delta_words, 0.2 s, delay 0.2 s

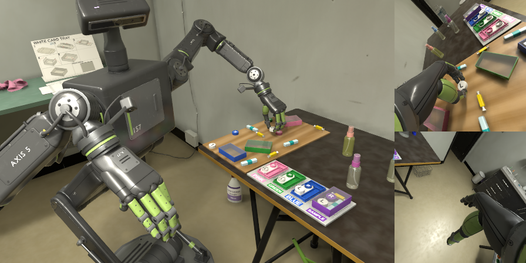R -120 371 430, 0 100 0, 85 0 -53, 96, tips 15 -12 123, 21 106 124, 4 106 125, -13 107 122, -28 104 102. L 261 563 1134, 1 100 0, -62 1 79, 21, tips 16 -29 123, 24 -65 125, 6 -66 125, -10 -42 56, -22 -42 51. Base. Camera 620, -4 44 90, 100 8 0

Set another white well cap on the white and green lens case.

R right 0 L left 6 up 21 near 49 ccw 5 close 15t500491498i499504499m500506498r500500500l500500500 B500500500
